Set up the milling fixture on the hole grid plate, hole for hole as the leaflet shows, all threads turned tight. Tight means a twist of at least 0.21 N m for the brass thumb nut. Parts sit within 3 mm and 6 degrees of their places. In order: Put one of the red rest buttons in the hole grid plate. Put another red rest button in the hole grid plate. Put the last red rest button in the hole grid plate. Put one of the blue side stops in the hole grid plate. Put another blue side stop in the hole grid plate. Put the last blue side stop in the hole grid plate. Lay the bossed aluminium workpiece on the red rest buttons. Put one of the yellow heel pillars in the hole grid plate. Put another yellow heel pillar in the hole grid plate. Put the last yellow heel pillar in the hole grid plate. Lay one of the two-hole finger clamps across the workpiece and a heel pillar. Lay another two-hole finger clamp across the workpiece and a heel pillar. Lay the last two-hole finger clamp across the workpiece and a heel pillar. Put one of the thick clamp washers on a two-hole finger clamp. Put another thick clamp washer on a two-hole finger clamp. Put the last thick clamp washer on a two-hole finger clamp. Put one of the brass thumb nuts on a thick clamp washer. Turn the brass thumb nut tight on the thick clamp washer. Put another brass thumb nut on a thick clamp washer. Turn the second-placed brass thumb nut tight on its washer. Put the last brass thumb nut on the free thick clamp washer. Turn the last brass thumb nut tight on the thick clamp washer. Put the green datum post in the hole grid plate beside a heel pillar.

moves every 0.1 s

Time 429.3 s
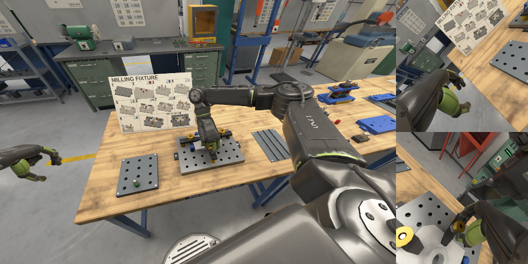C546 R516622343499600500539501408024t514526624i524566625m506565625r490543556l478541551e568558334 L380605307500600500495500400039t515480624i524426625m506426625r490460566l479461559e371555207 E477546

hold
hold
hold
hold
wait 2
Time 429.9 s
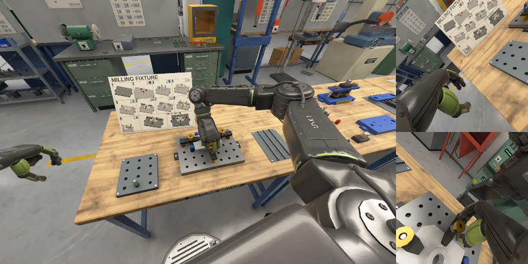C546 R516622343499600500539500408024t514526624i524566625m505565625r490543556l478541551e568558334 L380605307500600500495500400039t515480624i524426625m506426625r490460566l479461559e371555207 E477546

R501502500
R501503500
R502504500
R502499500
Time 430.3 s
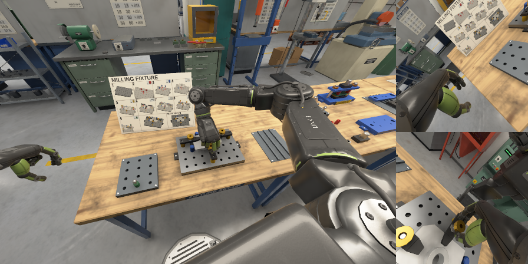C546 R516623343499600500539501408024t514527624i524566625m505565625r490543556l478541551e568559334 L380605307500600500495500400039t515480624i524426625m506426625r490460566l479461559e371555208 E477546

hold
Rt503515497
hold
hold
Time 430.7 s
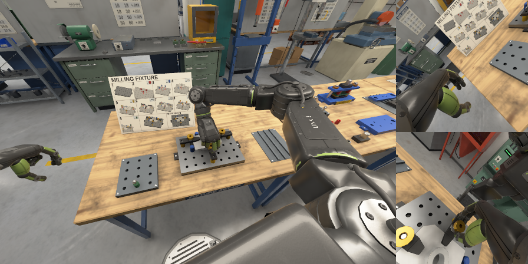C546 R516622343499600500539500408024t515526624i524566625m505565625r490543556l478541551e568559334 L380605307500600500495500400039t515480624i524426625m506426625r490460566l479461559e371555207 E477546

hold
hold
hold
R501500499500500499500
hold
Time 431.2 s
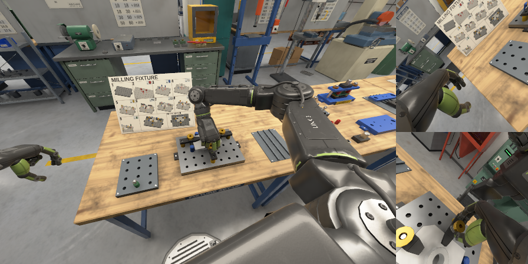C546 R516622343500600500539500408024t515526625i524566625m505565625r490543556l478541551e568559334 L380605307500600500495500400039t515480624i524426625m506426625r490460566l479461559e370555207 E477546

hold
hold
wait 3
R502500500500500501500
R502501500500500502500
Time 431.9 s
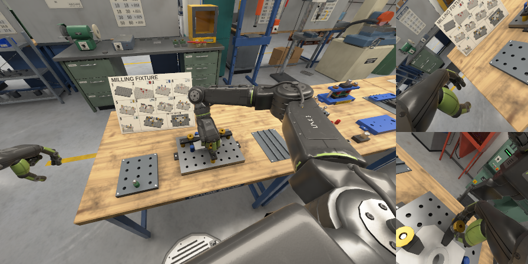C546 R516622343500600500539500408024t515526625i524566625m505565625r490543556l478541551e568559334 L380605307500600500495500400039t515480624i524426625m506426625r490460566l479461559e371555207 E477546

R501502499500500502500
R501503499
R501499500
hold
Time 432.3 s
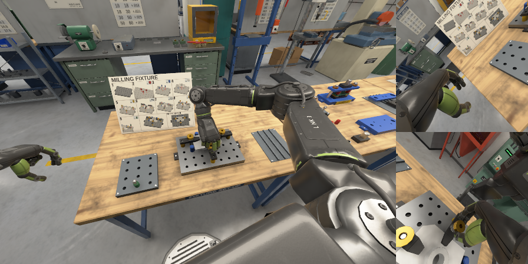C546 R516622343498600500539501408024t515526625i524566625m505565625r490543556l478541551e569559334 L380605307500600500495500400039t515480624i524426625m506426625r490460566l479461559e370555207 E477546

hold
R501500499
Rt500516496m501496499
hold
hold
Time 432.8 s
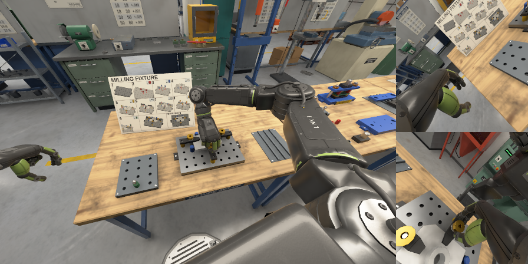C546 R516623343498600500538501408024t516526625i524566625m507564625r490543556l478541551e569559334 L380605307500600500495500400039t515480624i524426625m506426625r490460566l479461559e370555207 E477546

R500500497
R500502497
R500503497
R501499499
R501498499
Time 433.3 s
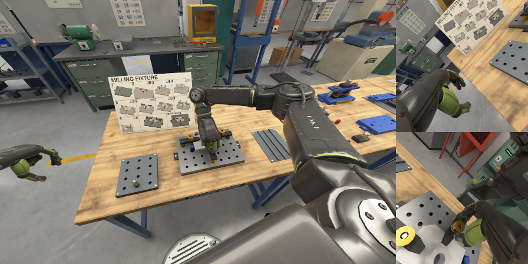C546 R516623343498600500538501408024t516526625i524566625m507564625r490543556l478541551e569559334 L380605307500600500495500400039t515480624i524426625m506426625r490460566l479461559e370555207 E477546

Rt499516495i499492498
hold
hold
hold
R500499498500500499500
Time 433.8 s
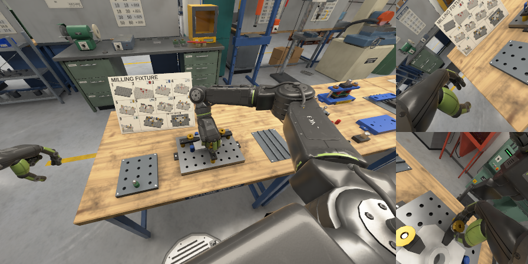C546 R516623343498600500538501408024t516526624i524566625m507564625r490543556l478541551e569559334 L380605307500600500495500400039t515480624i524426625m506426625r490460566l479461559e370555207 E477546

hold
R500498498500500499500
hold
hold
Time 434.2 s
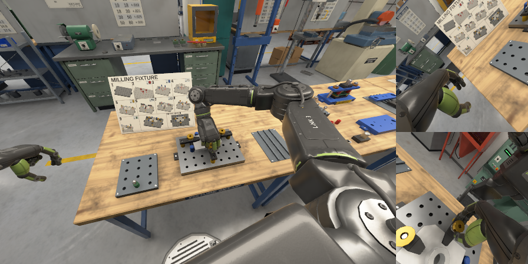C546 R516623343500600500538500408024t516525624i524566625m507564625r490543556l478541551e568559334 L380605307500600500495500400039t515480624i524426625m506426625r490460566l479461559e370555207 E477546

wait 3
R501499498
R502499497
R502499497
R502500498
hold
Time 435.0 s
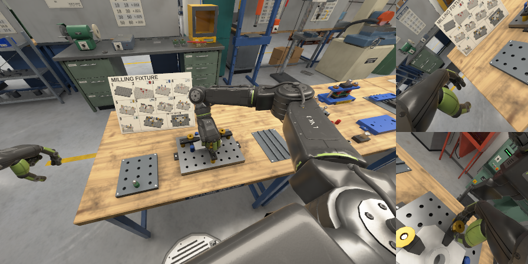C546 R516623343500600500538500408024t515525624i524565625m507563625r490543556l478541551e569559333 L380605307500600500495500400039t515480624i524426625m506426625r490460566l479461559e371555207 E477546

R501499499
R501499498
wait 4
R501499499
hold
hold
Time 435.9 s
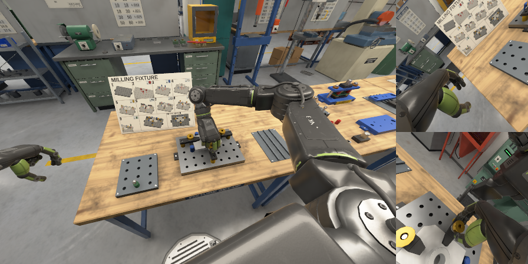C546 R516623343500600500538500408024t515525624i524565625m507564625r490543556l478541551e568559334 L380605307500600500495500400039t515480624i524426625m506426625r490460566l479461559e370555207 E477546

hold
R501499499
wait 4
R501499498500508500500
R502499498500517500500
R502499498500526500500
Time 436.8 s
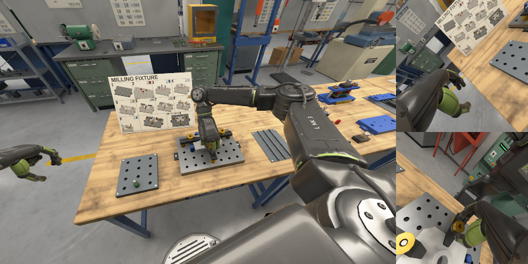C546 R516623343500600500527500404024t514525624i524565625m507564625r490543556l478541551e570560333 L380605307500600500495500400039t515480624i524426625m506426625r490460566l479461559e371555207 E477546

R502499499500534500500
R502499499500543500500e528500491
R502499499500550501500t504517496i499494498
R502499500500553501500
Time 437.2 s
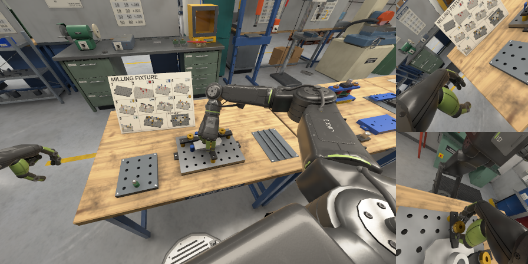C546 R516622343501600500466500406024t512525624i524564625m507564625r490543556l478541551e583560329 L380605307500600500495500400039t515480624i524426625m506426625r490460566l479461559e371555207 E477546

R503499500500554501500e542497478
R504499499500554501500t506516496i499494499m499495498
R504499499500553500500
R503499499500549500500
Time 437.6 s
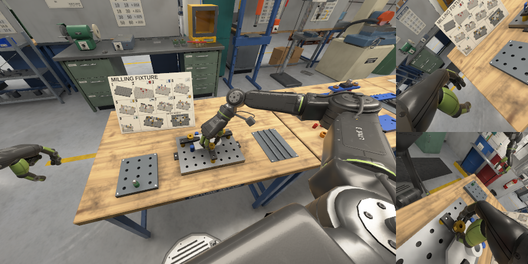C546 R517622344501600500408501460024t512527624i525566626m506566625r490543556l478541551e600559318 L380605307500600500495500400039t515480624i524426625m506426625r490460566l479461559e370555207 E477546

R504500498501545501500
R504500498501541501500t506514497i498491498m500492498e520494482
R504499498500537500500e512494488
R503500497500535500500
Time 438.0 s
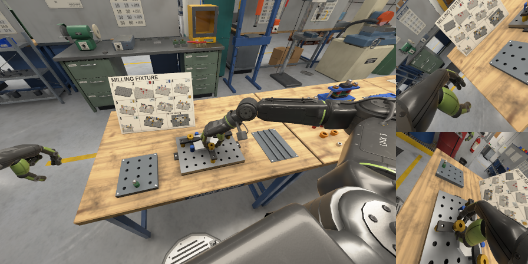C546 R517622344501600500402500521024t515528624i525568626m506567626r490543556l478541551e608557311 L380605307500600500495500400039t515480624i524426625m506426625r490460566l479461559e370555207 E477546

R503500497500534500500i498489497m500491497
R503500497500534500500
R503500496500536500500
R503500496500538500500
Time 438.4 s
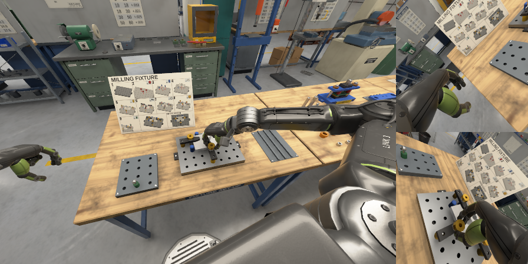C546 R517622344500600500426500567024t516528624i525568626m506567626r490543556l478541551e609558310 L380605307500600500495500400039t515480624i524426625m506426625r490460566l479461559e370555207 E477546

R503500496500543500500
R502500496500548500500t502512497i498487497
R502500497500551500500
R502500497500553500500e453508533
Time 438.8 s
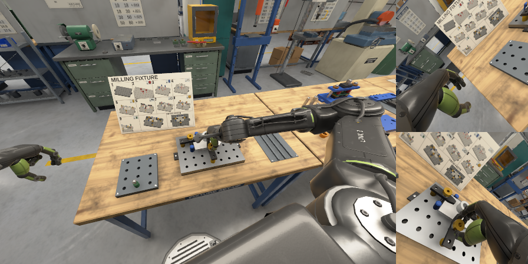C546 R517623343499600500486500599024t517528624i525569626m506566626r490543556l478541551e598561320 L380605307500600500495500400039t515480624i524426625m506426625r490460566l479461559e370555207 E477546

R501500497500553500500t500512496m500493497
R501500496500552499500e450505526
R501500496500547499500e453496520
R501499497500538499500e464487514
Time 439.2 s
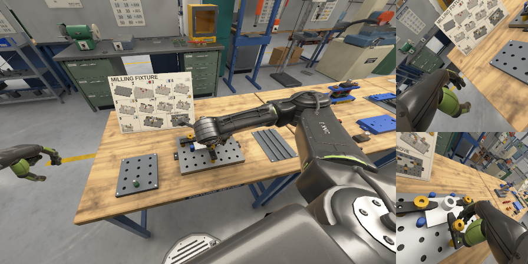C546 R517623343499600500558500581023t517528624i525568626m506564625r490543556l478541551e578563331 L380605307500600500495500400039t515480624i524426625m506426625r490460566l479461559e371555207 E477546

R502499497500522499500
R502499498t499513497m500495499
R502499498499502500500
hold
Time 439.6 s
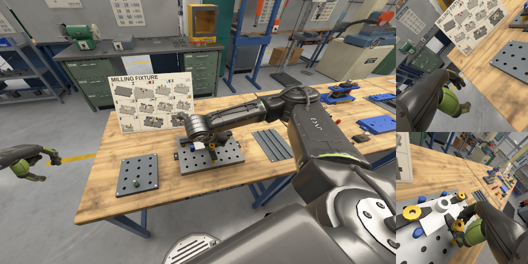C546 R517623343500600500573500568023t517527624i525567626m506564625r490543556l478541551e573561332 L380605307500600500495500400039t515480624i524426625m506426625r490460566l479461559e371555207 E477546

hold
R502499498
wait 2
R502499499500497500500t499507499i499494499m500498499e500494500
R501499500500492500500t500501500i500500501m500499500e502487500
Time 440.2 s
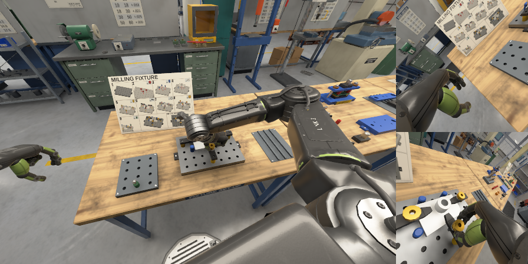C546 R517623343500600500572500569024t517527624i525567626m506564625r490543556l478541551e573560332 L380605307500600500495500400039t515480624i524426625m506426625r490460566l479461559e371555207 E477546

R501500500500482500500t500498500i500502500m500502500e510486498
R501500500500471500500t500496500i500504500m500504500
R501499500500460500500t499495500i499506499m500507500r500499502l500499502
R501499500500452500500i499503499m500506500r500496503l501497503
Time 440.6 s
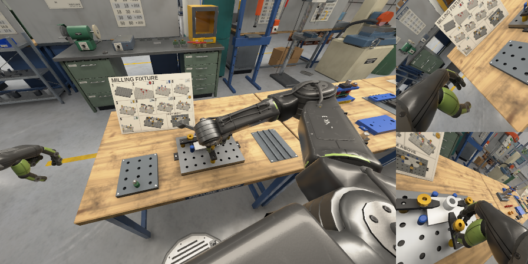C546 R517624343500600500538500593032t516523625i525572627m506568626r490543556l478541551e581556330 L380606307500600500495500400039t515480624i524426625m506426625r490460566l479461559e370555207 E477546

R501499500500448500500t499499500i499500499m500503500r500499505l500498505
R501499499500447500500r500499503
R502498499500449500500r500500506l500500502
R501498500500452500500i500499500r500499505l501500502
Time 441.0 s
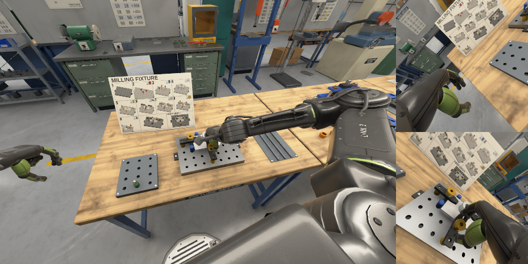C546 R517623343501600499461501592035t516522625i524573626m506572626r490541561l478539556e601555318 L380605307500600500495500400039t515480624i524426625m506426625r490460566l479461559e370555207 E477546

R501499500500457500500e523496478
R500499500500463501500r500500502l501500502
R500498499499466501500l500500502
R501498499499468500500r500500501
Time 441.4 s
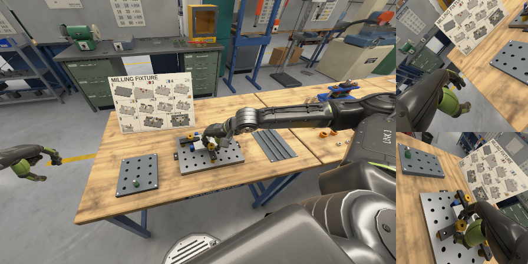C546 R517623343501600499416501554035t515522625i524572626m506572626r490540566l479539558e608553311 L380605307500600500495500400039t515480624i524426625m506426625r490460566l479461559e370555208 E477546

R501499500500469501500
R501500500500469501500m501499499
R501499499500468500500
R500499499500464499500
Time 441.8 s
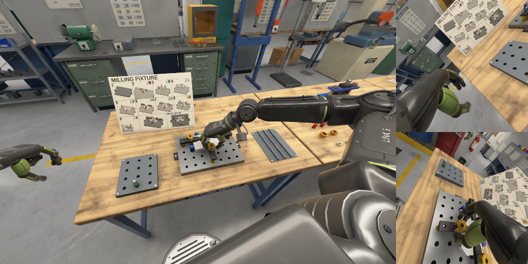C546 R517623343501600500401501510034t515522625i524572626m507572625r490540566l478539559e606553313 L380605307500600500495500400039t515480624i524426625m506426625r490460566l479461559e370555207 E477546

R500499499500462500500
R500499498500458501500
R500499498500452500500
R500499499500448500500
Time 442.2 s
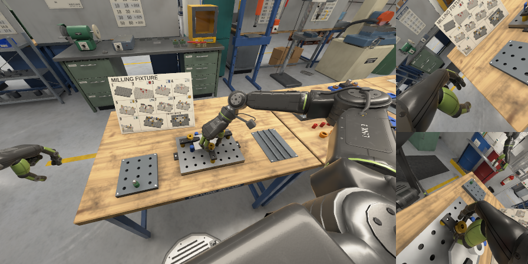C546 R517623343500600500415500448034t515522625i524572626m507571625r490540566l478539559e597555321 L380605307500600500495500400039t515480624i524426625m506426625r490460566l479461559e370555207 E477546

R500499499500447500500e457501526
R500499499500447499500
R500499499500447499500
R501499498500451499500e461500515
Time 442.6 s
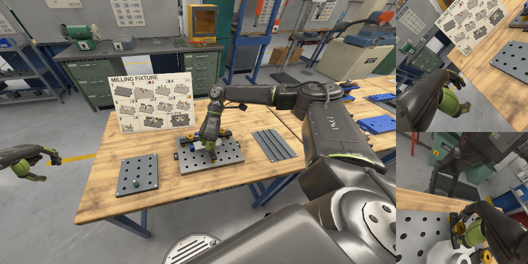C546 R517623343499600500479499402035t516522625i524572626m507571625r490540566l478539559e580556330 L380605307500600500495500400039t515480624i524426625m506426625r490460566l479461559e370555207 E477546

R501499498501458499500
R501499499501470499500
R501500499500486499500t499502500
Rt498503499
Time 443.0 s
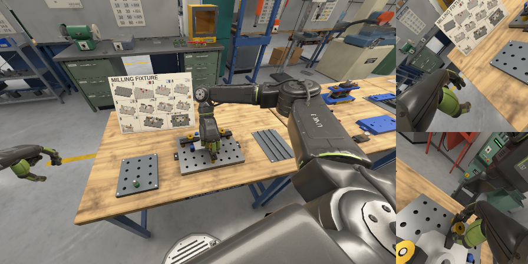C546 R517623343500600499523499403036t516520625i524572626m507571625r490540566l478539559e571556333 L380605307500600500495500400039t515480624i524426625m506426625r490460566l479461559e371555207 E477546

hold
Rt498504499
R501499499501501500500t499502500i500494500m500496501
R501499499501504500500t499501500e500497500
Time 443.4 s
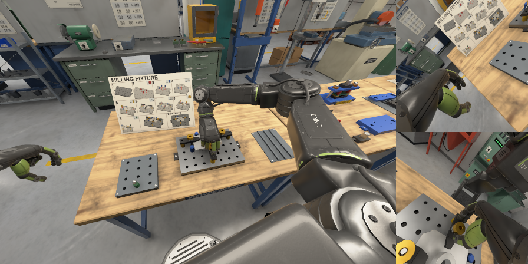C546 R517623343500600500522500402034t515520625i524569626m507570625r490540566l478539559e571556333 L380605307500600500495500400039t515480624i524426625m506426625r490460566l479461559e370555207 E477546

R501499499501512500500i500494500m500495500e506496498
R501499499500523500500t500502500i500498500m499499500
R502499499500534500500t500507499i499498499m499498499r500500499
R502499500500545501500t501512498i499496499m499496499r500500497l501501498
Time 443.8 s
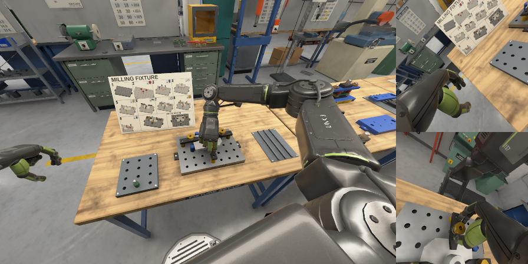C546 R517623343501600500481500402029t514521624i524564625m506566625r490540566l478539559e577556331 L380605307500600500495500400039t515480624i524426625m506426625r490460566l479461559e371555207 E477546

R502500500500551501500t502516497i499494498m500494498e539500483 Le500499502
R502500499500552501500r500500497l501501497
R502499499500553500500t504515497i499492498m500494498r500500497
R502499498500553500500r500500497l500500498e538496474
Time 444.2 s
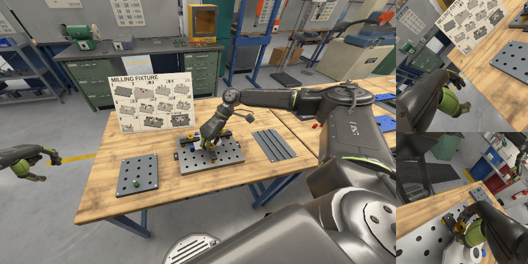C546 R516623343501600500416501446025t513525624i524564625m506565625r490540562l479540556e594556323 L380605307500600500495500400039t515480624i524426625m506426625r490460566l479461559e370555207 E477546

R503499498501549501500r500500497l500500498
R503500498501543501500t504513497r500500497l500500498
R503500498500539500500
R503500498500536500500i499491497m500492497r500501497l500501498e512494488
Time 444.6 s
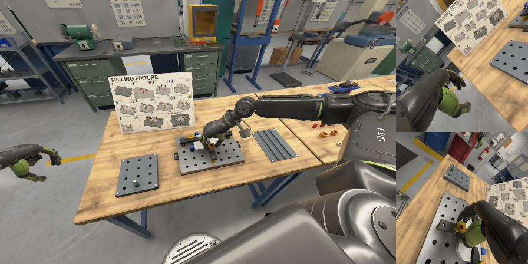C546 R517623343501600500400501507024t513526624i524565626m506566625r490540559l479540554e606554314 L380605307500600500495500400039t515480624i524426625m506426625r490460566l479461559e371555207 E477546

R503500498501534500500
R503500498501533500500
R503500498500533500500t505511497i498490497r499501499l500501498
R503500498500533500500
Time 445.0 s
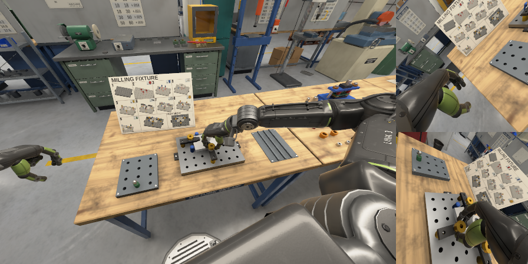C546 R517623343500600499416500554024t514527624i525565625m506567625r490541557l478542551e609554311 L380606307500600500495500400039t515480624i524426625m506426625r490460566l479461559e371555207 E477546

R503500497500534500500
R503500497501537500500t503510498m500490497r500502499
R503500498501542500500
R503499498500547500500
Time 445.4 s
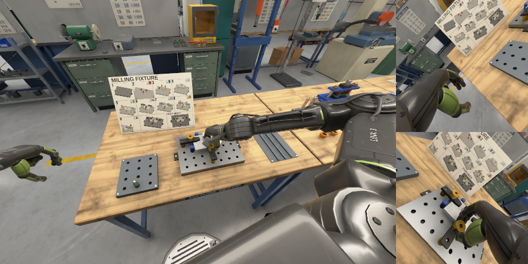C546 R517623343499600500461500592024t516527624i525566626m506566625r490543556l478542550e604556315 L380605307500600500495500400039t515480624i524426625m506426625r490460566l479461559e370555207 E477546

R503500497500551499500e457503534
R502500497500552499500t499510498i498488497
R502500497500553499500e448505529 Le500501502
R502500497500551499500e451504523 Le500502502
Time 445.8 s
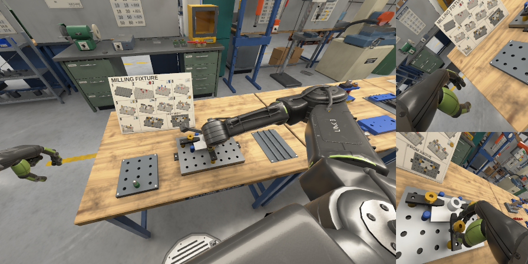C546 R517624343499600500538500593024t517526624i525565626m506565625r490543556l478542550e585558328 L380606307500600500495500400039t515480624i524426625m506426625r490460566l479461559e371555207 E477546

R502500496500545499500e457496517 Le501501502
R502499496500536499500t498512497m500493497e466488511
R502499496499520499500e482489506
Re493496502 Le500500502
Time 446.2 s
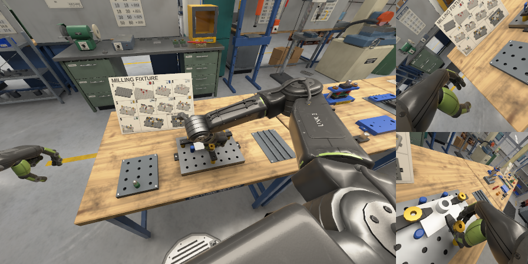C546 R517624343499600500573500568024t516526624i525565626m507565625r490543556l478542550e572556333 L380606307500600500495500400039t515480624i524426625m506426625r490460566l479461559e371555206 E477546

hold
hold
R501499499500500500500
R501500499
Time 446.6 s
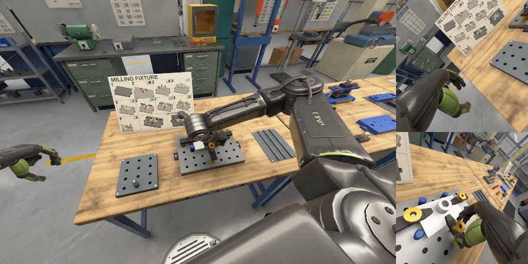C546 R517623343499600500574500568024t516525624i525565626m507565625r490543556l478542550e571554333 L380605307500600500495500400039t515480624i524426625m506426625r490460566l479461559e371554207 E477546

hold
hold
R501499499500500500500
hold
hold
R501499499
R501499499500500500500
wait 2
Rt498512497
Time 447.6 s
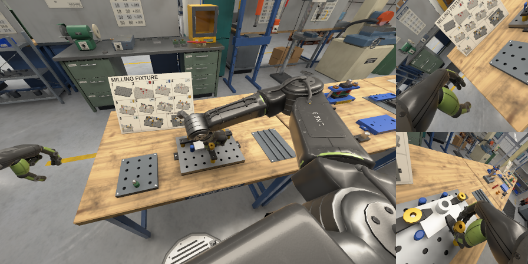C546 R517623344499600501574500567024t515525624i525564626m507564625r490543556l478542550e571554333 L380605307500600500495500400039t515480624i524426625m506426625r490460566l479461559e370554207 E477546

hold
R501499498500498500500t499506499i499495499m500497499
R502499496500495499500t501500500i500501500m500499500
R502499496499487499500t500498500i500502500m500502500
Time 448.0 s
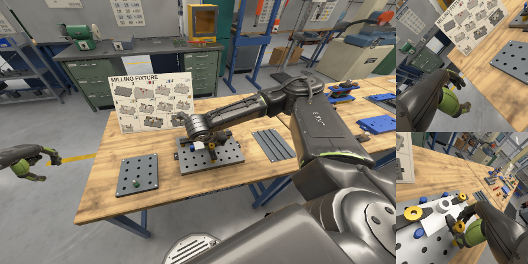C546 R517623343500600500570500572026t515525624i525566626m507565625r490543556l478542550e572554333 L380605307500600500495500400039t515480624i524426625m506426625r490460566l479461559e371554207 E477546

R502500497499476499500t500496500i500504500m500504500
R502499498500465500500t500495500m500504500
R501499499500455500500t500498500m500503500e537492485
R501499500500449500500
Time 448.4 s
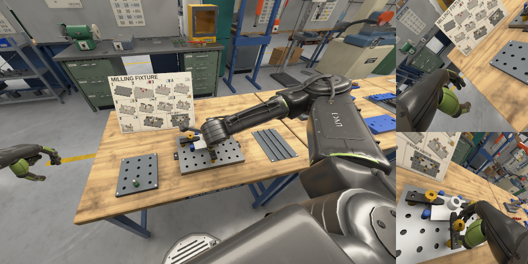C546 R517622343500600499519501598034t515521624i525571626m507570625r490543556l478542550e583551329 L380604307500600500495500400039t515480624i524426625m506426625r490460566l479461559e370554207 E477546

R501499500500447500500i500500499e551496472
R501498499500448500500i499499499
R500499499500451500500
R501500499500454500500e530497475
